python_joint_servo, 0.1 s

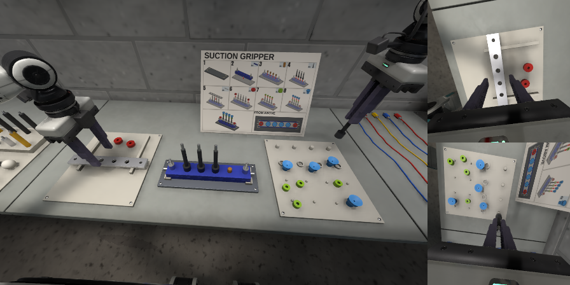R joints 110 49 -104 67 -79 96 -73, 548 -394 149, 0 0 -100, 100 -1 0, 10. L joints 84 70 -80 104 89 -95 -57, 436 377 58, 0 0 -100, 100 0 0, 60. Torso joints 335. Base. Head 3 47. Camera 149 5 445, 68 4 -74, 6 -100 0
right.servo_j([1.920, 0.854, -1.815, 1.168, -1.372, 1.679, -1.268])
right.gripper.move(0.010)
left.servo_j([1.464, 1.218, -1.391, 1.807, 1.552, -1.655, -0.988])
left.gripper.move(0.060)
torso.move(0.335)
base.move(0.000, 0.000, 0.000)
head.move(0.059, 0.826)

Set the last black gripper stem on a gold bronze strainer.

right.servo_j([1.989, 0.834, -1.824, 1.222, -1.333, 1.725, -1.194])
right.gripper.move(0.000)
left.servo_j([1.465, 1.218, -1.391, 1.807, 1.553, -1.656, -0.988])
